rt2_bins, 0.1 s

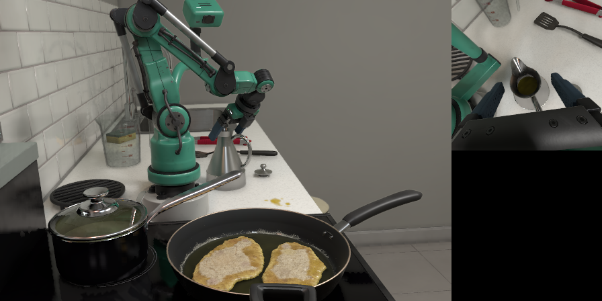R 97 168 131, -50 45 -74, 67 74 0, 76. Camera 202 -867 368, -10 96 -26, 99 10 -2

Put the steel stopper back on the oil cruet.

0 139 131 137 130 129 128 0
